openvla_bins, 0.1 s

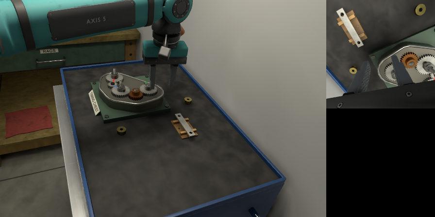R -4 -70 752, -9 79 60, -98 4 -19, 42. Camera 1467, 8 -80 -60

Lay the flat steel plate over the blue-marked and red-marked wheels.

139 140 125 128 122 123 97
